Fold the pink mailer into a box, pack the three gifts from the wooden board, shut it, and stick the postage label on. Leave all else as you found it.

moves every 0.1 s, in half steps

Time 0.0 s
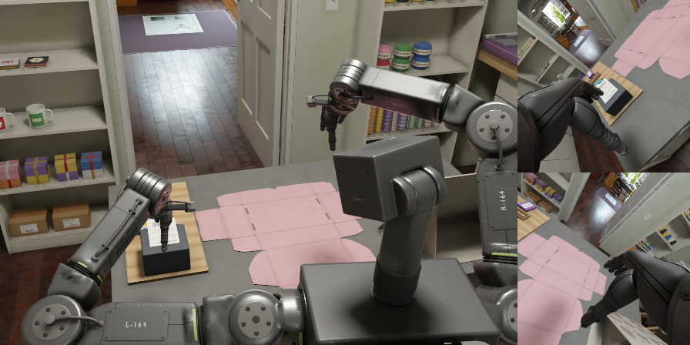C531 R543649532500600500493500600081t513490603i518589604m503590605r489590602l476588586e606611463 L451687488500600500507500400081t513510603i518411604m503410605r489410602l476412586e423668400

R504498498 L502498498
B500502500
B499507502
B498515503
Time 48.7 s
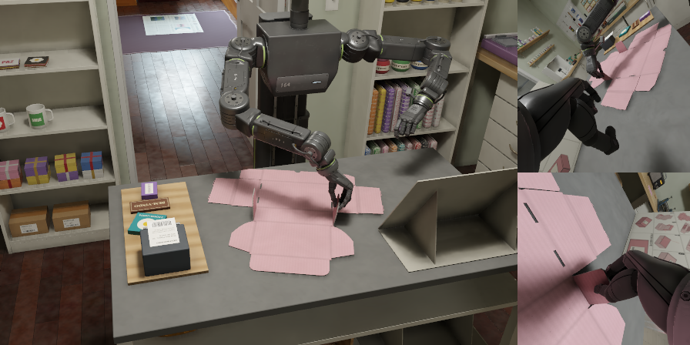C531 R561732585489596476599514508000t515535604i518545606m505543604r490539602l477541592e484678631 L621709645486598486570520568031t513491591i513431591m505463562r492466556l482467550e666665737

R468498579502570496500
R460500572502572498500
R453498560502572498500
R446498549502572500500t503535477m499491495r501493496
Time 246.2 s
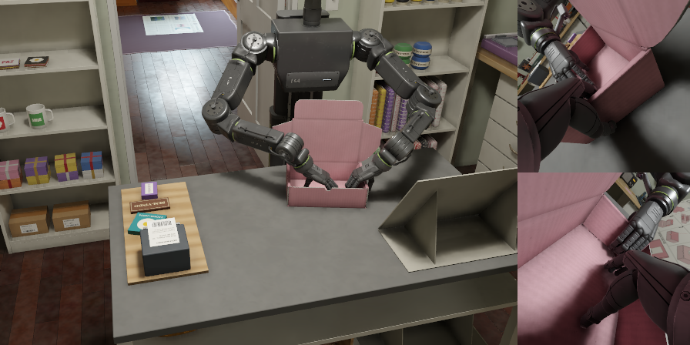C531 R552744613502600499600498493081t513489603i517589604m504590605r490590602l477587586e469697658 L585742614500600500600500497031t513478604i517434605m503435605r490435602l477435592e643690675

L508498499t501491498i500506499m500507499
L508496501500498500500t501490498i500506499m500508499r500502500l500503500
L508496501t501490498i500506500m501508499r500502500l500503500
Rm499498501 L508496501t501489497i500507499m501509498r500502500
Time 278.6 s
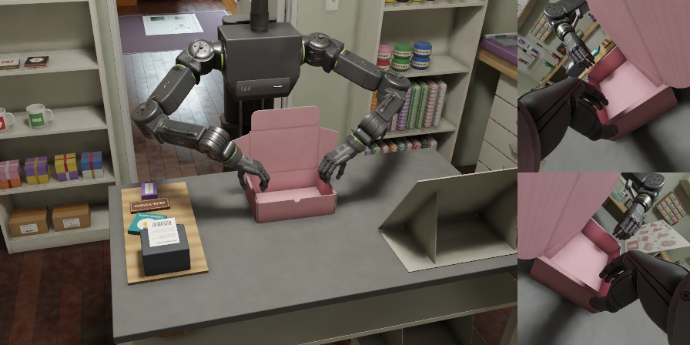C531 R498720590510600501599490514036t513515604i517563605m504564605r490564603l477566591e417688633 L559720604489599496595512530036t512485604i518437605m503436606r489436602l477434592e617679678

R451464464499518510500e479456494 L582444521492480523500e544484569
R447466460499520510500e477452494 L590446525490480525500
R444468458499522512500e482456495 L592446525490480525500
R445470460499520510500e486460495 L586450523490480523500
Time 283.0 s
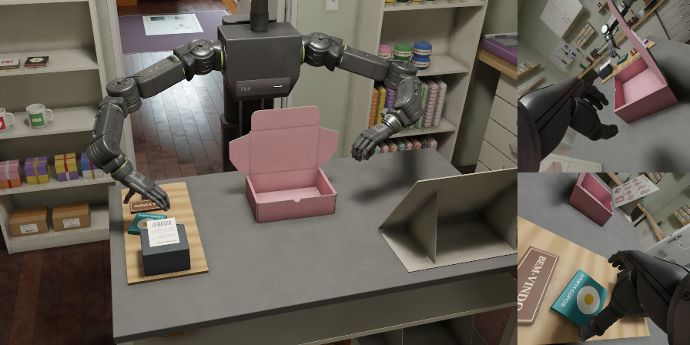C531 R422727571502600500599498485081t512478596i517601597m503602598r490602595l476599577e397673644 L581706609470594484583534544036t512485604i518437605m503436606r489436602l477434592e627675697

R500562498
R500564498500498498500
R500552500
R500536502
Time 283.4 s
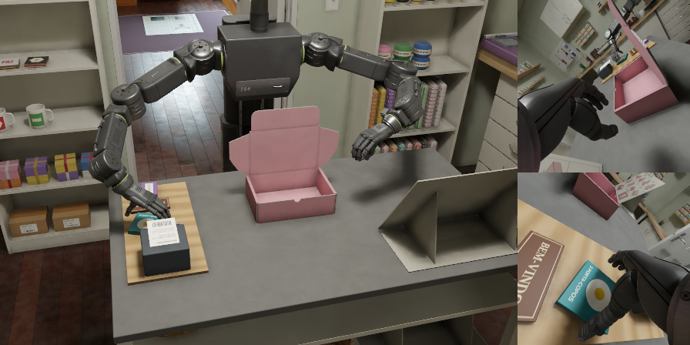C531 R422737570503600500599497486081t512478596i517601597m503602598r490602595l476599577e400678642 L581706609470594484583534544036t512485604i518437605m503436606r489436602l477434592e627675697

R500526502
R500520502498500502500
R500514502
hold
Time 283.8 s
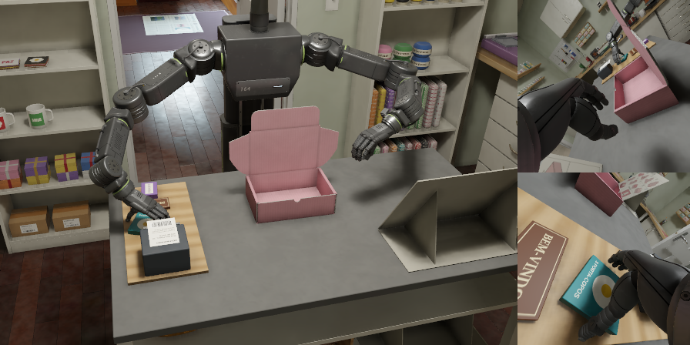C531 R422742570502600500599498486081t512478596i517601597m503602598r490602595l476599577e402680642 L581706609470594484583534544036t512485604i518437605m503436606r489436602l477434592e627675697

hold
hold
R500496504t500502502i500500501m500496502r500497502l500499502
R500494504t500508505i500494504m500490505r500492505l500494506
R500492502t500512507i500489507m500487506r500488507l500490508
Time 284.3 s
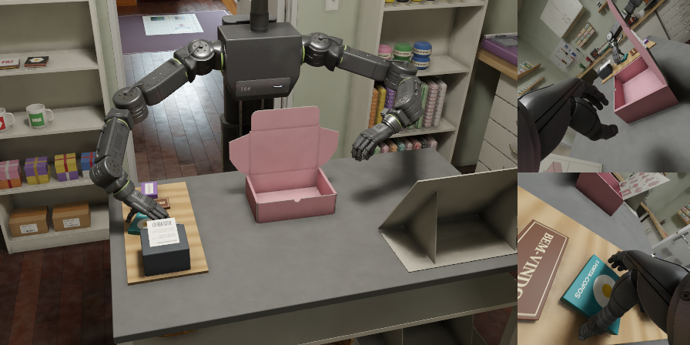C531 R422742570502600500599498486081t512480598i517600598m503598601r490599597l476597579e401680642 L581706609470594484583534544036t512485604i518437605m503436606r489436602l477434592e627675697

R500492502i500488507m500488505r500488505l500489508
Ri500489505m500489502r500488503
Rt500504502i500499500m500502500r500496501
R500496502t500516504i500497501m500501500
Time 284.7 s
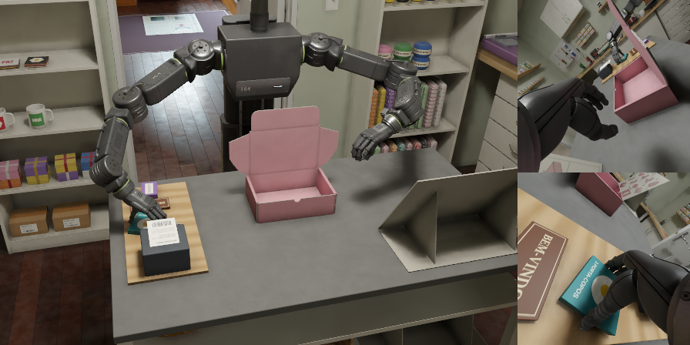C531 R422741570502600500599498486081t513486602i517589604m503587605r490587602l476587587e401680642 L581706609470594484583534544036t512485604i518437605m503436606r489436602l477434592e627675697

Rt500530505i500492501m500499500r500502500
Rt500534504i500486503m500493501r500496501
Rt500531503i500485503m500491501r500493502
Rt500530503i500481505m500487502r501491502l500498501
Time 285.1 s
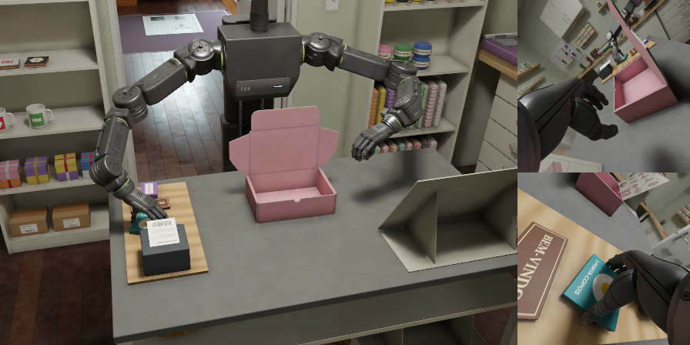C531 R422741570502600500599498486081t513492604i517591603m503591604r489590601l476586587e401680642 L581706609470594484583534544036t512485604i518437605m503436606r489436602l477434592e627675697

hold
Rm500489502
hold
R500492504
R500480504
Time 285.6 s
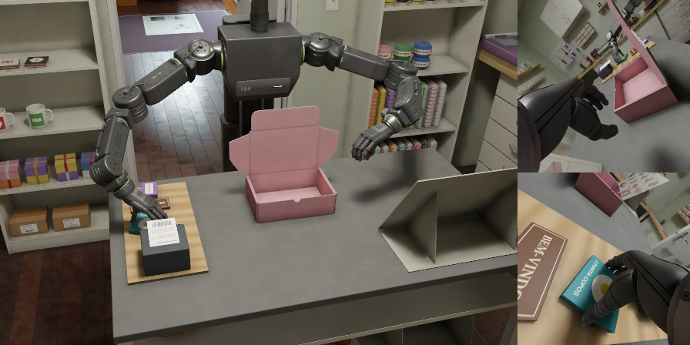C531 R422740570502600500599498486081t513490604i518590604m503589605r490589602l476584588e401680642 L581706609470594484583534544036t512485604i518437605m503436606r489436602l477434592e627675697

R500458502t499532503i500484504r500494501e490478503
R500434502e486468503
R502404504e481458508
R508384505500498498500e482456503
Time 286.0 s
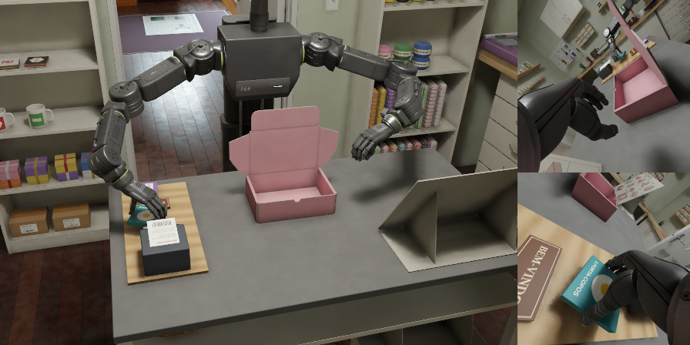C531 R422731570502600499599498486081t513491604i518590604m503589605r489589602l476584588e398675643 L581706609470594484583534544036t512485604i518437605m503436606r489436602l477434592e627675697

R535388513500492498500e486458501
R568408521500486500500e492460501
R599442530500482500500
R619470534502482500500t498531503m501490501r501493502
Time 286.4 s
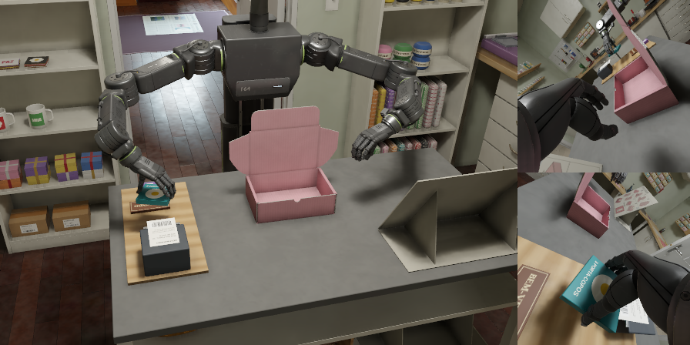C531 R432714572502600499600498493081t513491604i518590604m503589605r489589602l476584588e396668644 L581706609470594484583534544036t512485604i518437605m503436606r489436602l477434592e627675697

R627490538502482498500
R629498538500482498500
R631500537500480498500
R631502537500480498500e537506467
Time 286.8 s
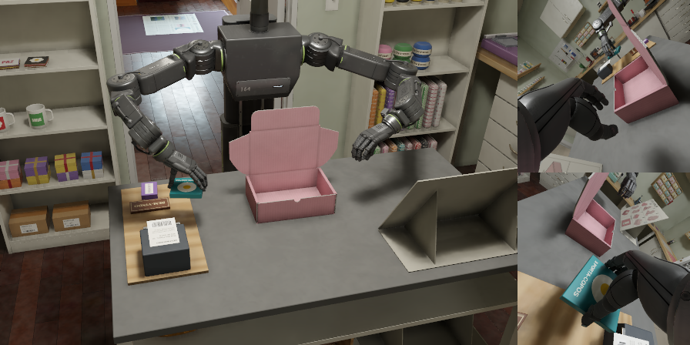C531 R454713578502600500600498504081t512491604i518590604m504589605r490589602l476584588e398669641 L581706609470594484583534544036t512485604i518437605m503436606r489436602l477434592e627675697

R632502539500480498500
R632500539500482498500
R630500540500482500500
R630500540500482498500
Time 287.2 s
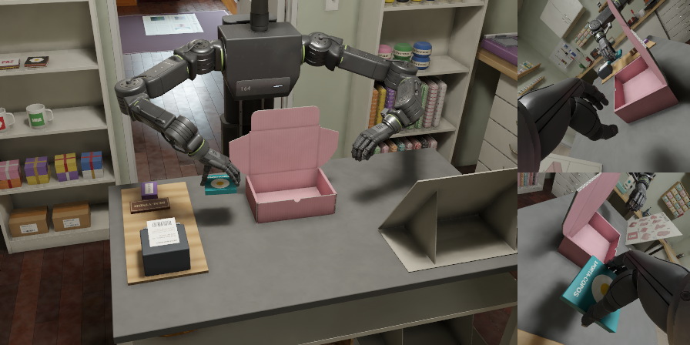C531 R477714584502600500599498515081t512491604i518590604m504589605r490589602l476584588e406670635 L581706609470594484583534544036t512485604i518437605m503436606r489436602l477434592e627674697

R628500540500480498500e572506454
R628500542500480498500e575504458
R628498544500482500500e581502459
R628498546500484500500e585504463
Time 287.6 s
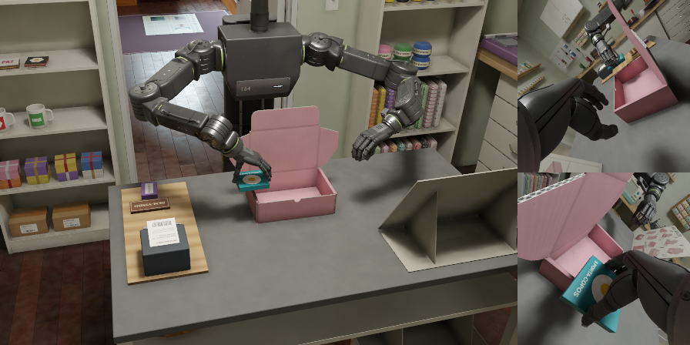C531 R499714591502600501596498527081t512491604i518590604m504589605r490589602l476584588e419671627 L581706609470594484583534544036t512485604i518437605m503436606r489436602l477434592e627675697

R626500546e588506467
R622508546e584514475
R608530543e579528484
R587558539e568538492
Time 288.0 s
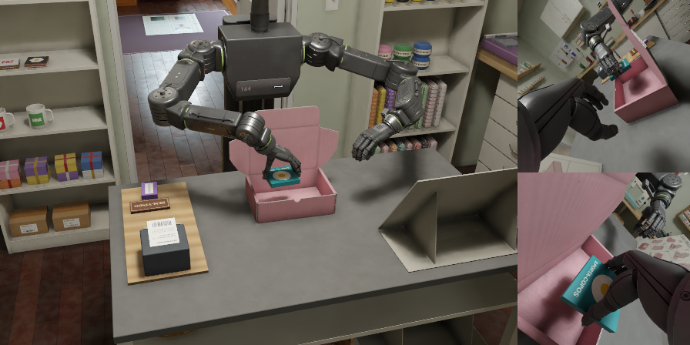C531 R521716598501600501595499531081t512491604i518590604m504589605r490589602l476584588e434673622 L581706609470594484583534544036t512485604i518437605m503436606r489436602l477434592e627675697

R552582526t500530503i499483504e546546500
R523592514e525548508
R504598504e517550511
R496594502e513548513
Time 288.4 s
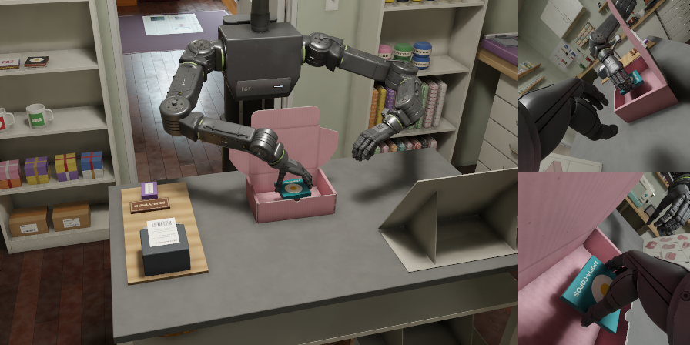C531 R529731601502600501595498531081t512491604i518590604m504589606r490589602l476584588e440681623 L581706609470594484583534544036t512485604i518437605m503436606r489436602l477434592e627675697

R496572502e509536511
R496544502e507522507
R498524500
R496516502
